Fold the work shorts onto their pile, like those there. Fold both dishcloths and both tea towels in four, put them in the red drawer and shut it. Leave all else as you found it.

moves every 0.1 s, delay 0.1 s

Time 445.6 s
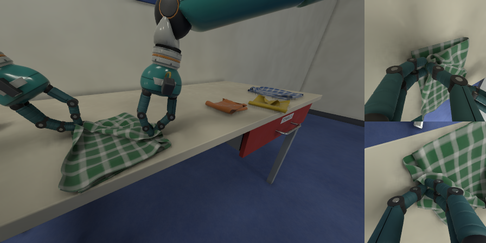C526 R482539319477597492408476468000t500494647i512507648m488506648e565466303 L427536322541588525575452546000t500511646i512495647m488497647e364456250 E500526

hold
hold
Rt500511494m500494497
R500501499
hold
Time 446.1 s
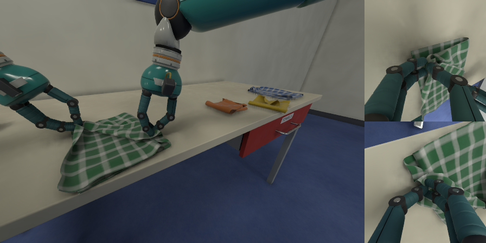C526 R482539319477597492408476468000t500497646i512507648m488502646e565466303 L427536322541588525575452546000t500511646i512495647m488497647e364456250 E500526

hold
hold
R499497500501499498500
R499495500501498497500
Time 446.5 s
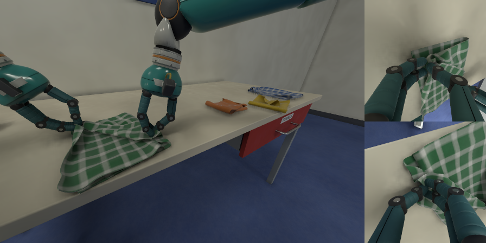C526 R482539319477597492408476468000t500497646i512507648m488502646e565467303 L427536322541588525575452546000t500511646i512495647m488497647e364456250 E500526

R499492499502497496500
R499490499503496494500
R498489499503495494500
R498490499502496494500
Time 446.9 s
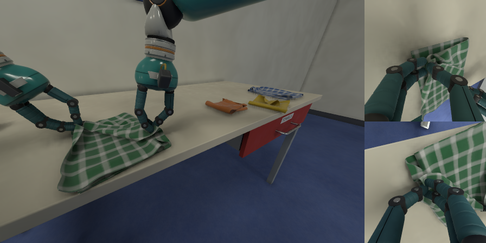C526 R481535319485599495409484463000t500497646i512507648m488502646e562463303 L427536322541588525575452546000t500511646i512495647m488497647e364456250 E500526

R499492499502497495500
R499494500
R499497500501499499500
hold
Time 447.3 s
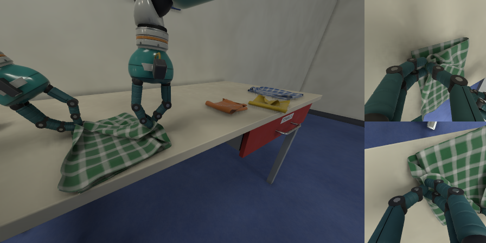C526 R481532319491600497410490459000t500497646i512507648m488502646e558459303 L427536322541588525575452546000t500511646i512495647m488497647e364456250 E500526

hold
hold
R499498498500496499500
R499494497501492498500
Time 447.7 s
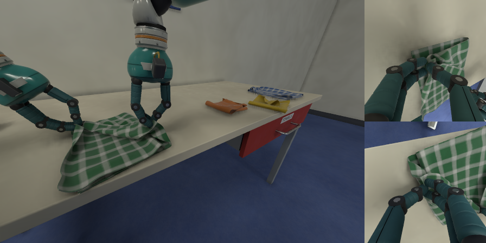C526 R481532319491600497410491458000t500497646i512507648m488502646e557459303 L427536322541588525575452546000t500511646i512495647m488497647e364456250 E500526

R497490495501489498500
R496489493502486497500
R497490492502484496500
R496491492502483496500
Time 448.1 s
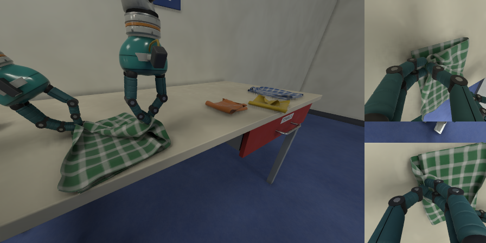C526 R480527316496600498421496439000t500498646i512506648m488502646e554456303 L427536322541588525575452546000t500511646i512495647m488497647e364456250 E500526

R496493492502484497500
R496496492502484498500
R497498492502484498500
R497499491501484499500
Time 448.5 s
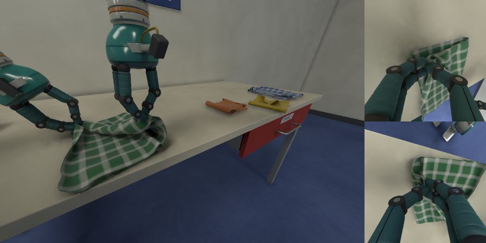C526 R478525312500600501439501421000t500498646i512506648m488502646e551454303 L427536322541588525575452546000t500511646i512495647m488497647e364456250 E500526

R497500490501483499500
R497500490501483499500
R496500490501484500500
R496499490502484500500
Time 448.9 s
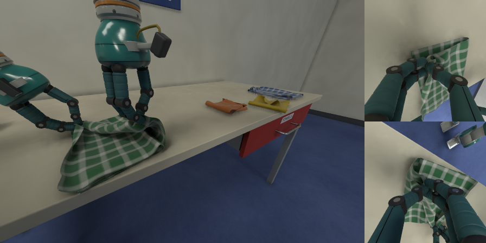C526 R477525308501600502458503409000t500498646i512506648m488502646e549454302 L427536322541588525575452546000t500511646i512495647m488497647e364456250 E500526

R497499489502484499500
R497500489501484499500
R497500492500488500500
R498500495500492500500
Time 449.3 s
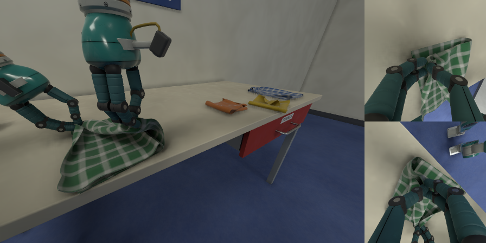C526 R475525304501600505483505402000t500498646i512506648m488502646e548453302 L427536322541588525575452546000t500511646i512495647m488497647e364456250 E500526

hold
R500500499
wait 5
R500499501
hold
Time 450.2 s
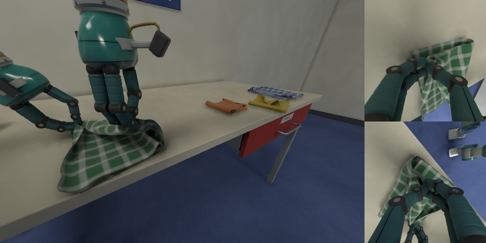C526 R475525303501600505486505401000t500498646i512506648m488502646e548453302 L427536322541588525575452546000t500511646i512495647m488497647e364456250 E500526

hold
hold
hold
R500501498501496500500
R499501495502492500500
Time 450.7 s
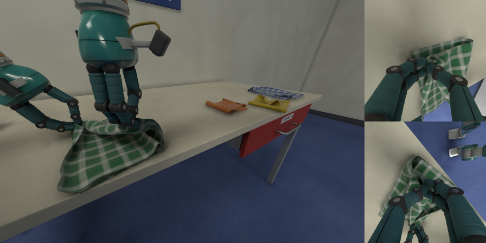C526 R475525303501600505488505401000t500498646i512506648m488502646e548453302 L427536322541588525575452546000t500511646i512495647m488497647e364456250 E500526

R498502493503489500500
R498503491503486500500
R498504491503485500500
R498504492503485501500
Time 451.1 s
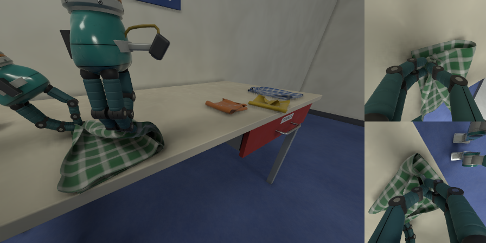C526 R474526300499600509505509401000t500498646i512506648m488502646e547453302 L427536322541588525575452546000t500511646i512495647m488497647e364456250 E500526

R497505492503484501500
R497506492503484500500
R497506492504485501500
R497506492504485501500
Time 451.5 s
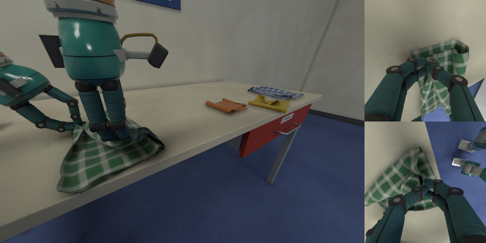C526 R473528297496599513529514405000t500498646i512506648m488502646e547454302 L427536322541588525575452546000t500511646i512495647m488497647e364456250 E500526

R497507492505486502500
R496509492506486503500e500500500
R497510493506486504500e501501500
R497510493506486504500
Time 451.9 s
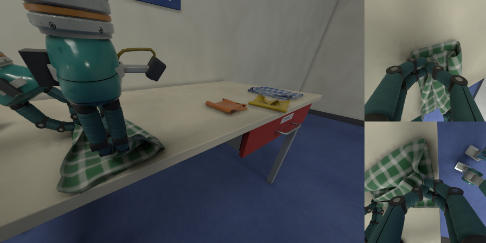C526 R471532293487597521550524417000t500498646i512505648m488502646e547454302 L427536322541588526575452546000t500511646i512495647m488497647e364456250 E500526

R498508495504489502500
R498505497502493502500
R499503499501497501500
hold
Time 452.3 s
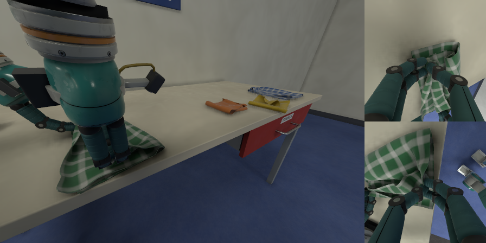C526 R470534291482596523559529425000t500498645i512505648m488503646e547456302 L427536322541588525575452546000t500511646i512495647m488497647e364456250 E500526

R500500500
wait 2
R498501503499500499500
R497502506498500498500
R496502507498500498500
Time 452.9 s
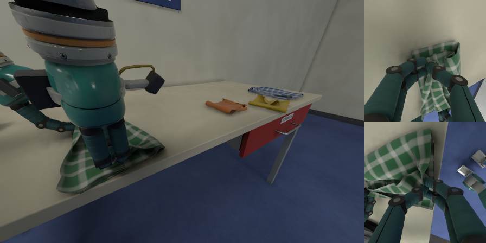C526 R469535292483596523559529424000t500498645i512505648m488503646e547456302 L427536322541588525575452546000t500511646i512495647m488497647e364456250 E500526

R496502507498500499500
hold
hold
R500500500
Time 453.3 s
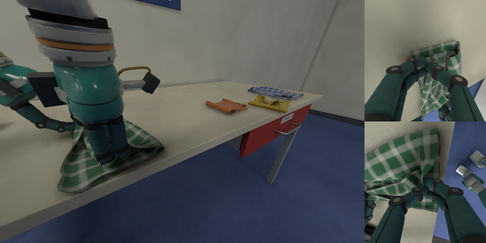C526 R468536294484597520559525424000t500498645i512505647m488503646e546457302 L427536322541588525575452546000t500511646i512495647m488497647e364456250 E500526

hold
hold
R500500500498501498500t500508496i500493496m500496498
R500499500496501497500t500496498i500503498m500506499
R500499500496501497500t500484500i500513499m500515500
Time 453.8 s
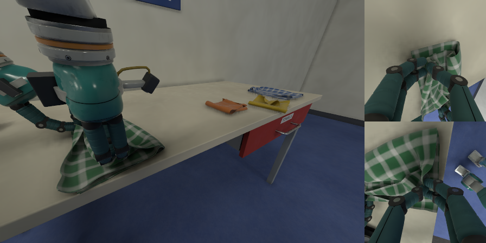C526 R468536295487598517559522422000t500498645i512506647m488504646e545457302 L427536322541588525575452546000t500511646i512495647m488497647e364456250 E500526

R500499499496501497500t500480501i500517500m500516501
R500499499495501497500t500481501i500515500m500515501
R500499500495501497500t500490500i500508500
R500500500496501497500t500496500i500503500
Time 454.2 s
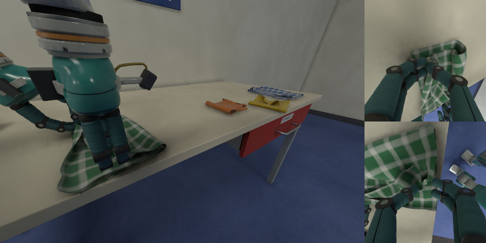C526 R468535294491599511559514420026t500478646i512522646m488520646e544457302 L427536322541588525575452546000t500511646i512495647m488497647e364456250 E500526

R500500500496501497500
R500500500496501497500t500501500
R500499500496502497500
hold
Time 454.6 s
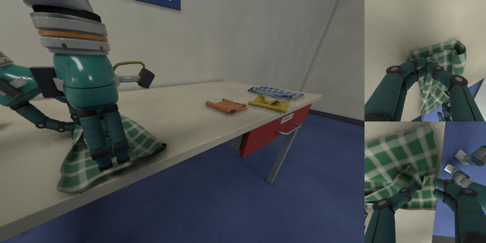C526 R469535294497600505557506418029t500476646i512523646m488523646e542458302 L427536322541588525575452546000t500511646i512495647m488497647e364456250 E500526

hold
hold
R500495500499502499500
R499488500498504498500
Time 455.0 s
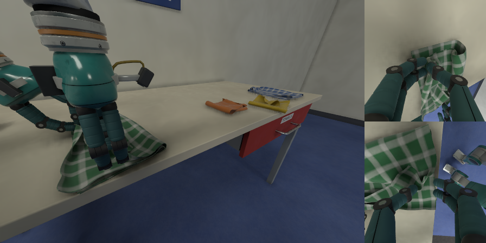C526 R469534294498600503556504417029t500477645i512523646m488523646e542458302 L427536322541588525575452546000t500511646i512495647m488497647e364456250 E500526

R499483501498507498500
R499481502497509498500
R499482502498512499500
R499485502499514500500
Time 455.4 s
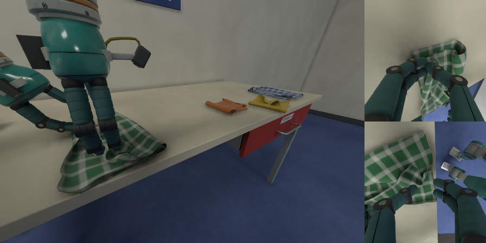C526 R468526294500600500544500410029t500477645i512523646m488523646e541454301 L427536322541588525575452546000t500511646i512495647m488497647e364456250 E500526

R498487503500514500500
R498487504500514500500
R497488504500514500500
R497490504500514500500
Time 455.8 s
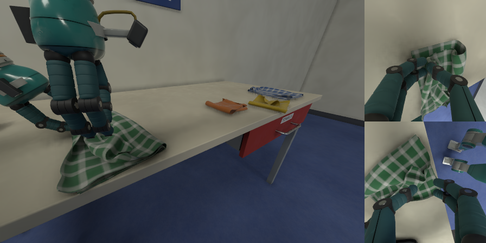C526 R467520296500600500523500403029t500477645i512523646m488523646e541451301 L427536322541588525575452546000t500511646i512495647m488497647e364456250 E500526

R497493504500514500500
R497494504500514500500
R498497503500510500500
R498499503500506500500
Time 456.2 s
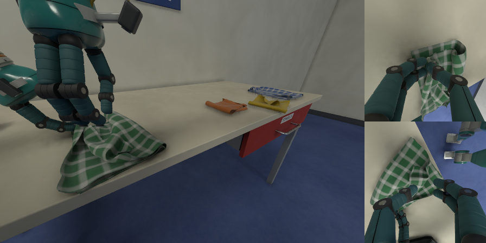C526 R466518298500600500504500400029t500477645i512523646m488523646e540449300 L427536322541588525575452546000t500511646i512495647m488497647e364456250 E500526

R499500501500503500500
R500500500
hold
hold
R499501504497502500500
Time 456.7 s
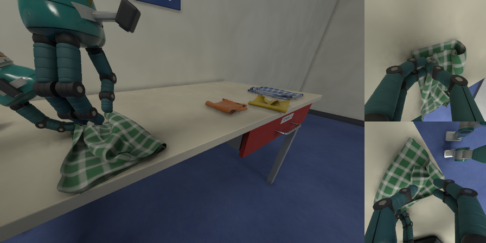C526 R466518298500600501502501400029t500477645i512523646m488523646e540449300 L427536322541588525575452546000t500511646i512495647m488497647e364456250 E500526

R498502508494504500500
R497504511491505501500
R497507513489506502500
R498509514488507502500
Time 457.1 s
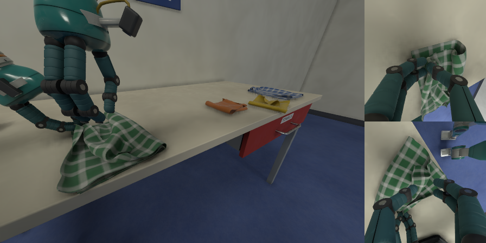C526 R465519301499600492496492400029t500477645i512523646m488523646e539452301 L427536322541588525575452546000t500511646i512495647m488497647e364456250 E500526

R498511513487507501500
R498512511487507501500
R498513508488507502500
R499514505489506502500
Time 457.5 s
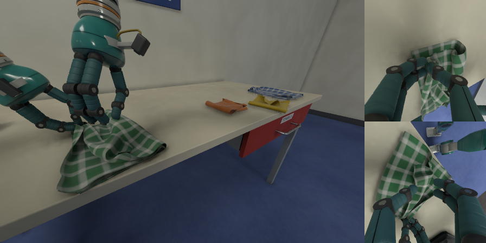C526 R464523306495596473486472405029t500477645i512523646m488523646e538461301 L427536322541588525575452546000t500511646i512495647m488497647e364456250 E500526

R500516503491505501500
R500518502495503500500
R500519501
R500516500
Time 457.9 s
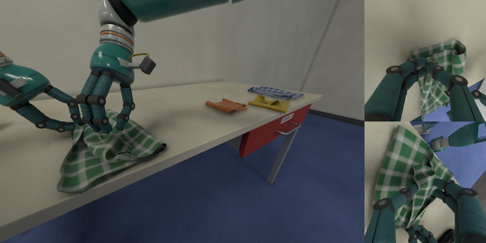C526 R464531307491591461480460411029t500477645i512523646m488523646e536469300 L427536322541588525575452546000t500511646i512495647m488497647e364456250 E500526

R500511500
hold
R500501500500501500500
hold
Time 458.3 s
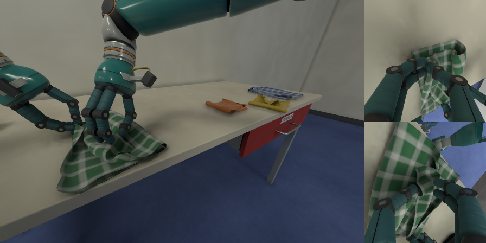C526 R464535307491592461480460411029t500477645i512523646m488523646e536471300 L427536322541588525575452546000t500511646i512495647m488497647e364456250 E500526

hold
R498502500501500500500
R497503499
R498501499501500500500
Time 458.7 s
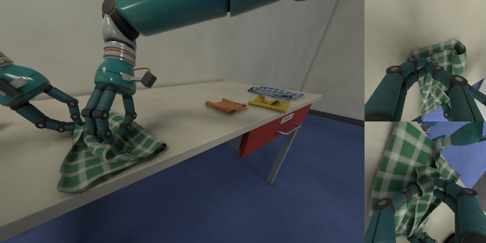C526 R463536307491592461479460411029t500477645i512523646m488523646e536471300 L427536322541588525575452546000t500511646i512495647m488497647e364456250 E500526

hold
hold
hold
R499501498t500505500i500495500m500495500
R499502497
